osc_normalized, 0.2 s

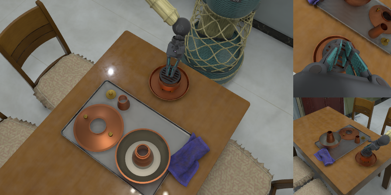R 716 -277 923, 64 -5 -76, -8 -100 0, 13. Camera 1433 -250 2181, -40 -8 -91, -21 98 0

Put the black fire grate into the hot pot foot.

[0.000, 0.001, -0.007, -0.001, 0.007, 0.000, 1.00]
